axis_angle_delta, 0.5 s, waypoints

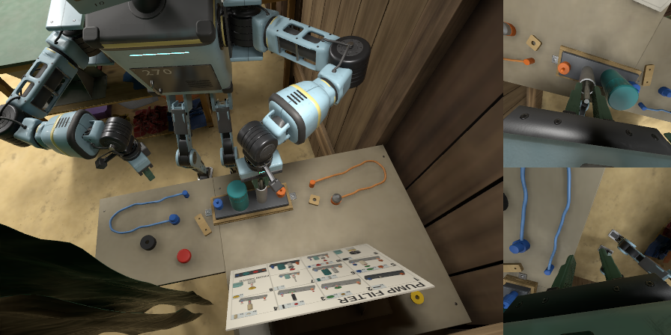R 399 -101 85, 1 0 -100, -72 -70 -1, 44. L 485 277 155, 1 1 -100, 24 -97 -1, 20. Base. Camera 839 288 889, -48 -4 -87, 1 100 -6

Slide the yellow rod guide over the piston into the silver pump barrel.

left position: -0.1 1.3 5.4
base: 0.0 0.0 0.0
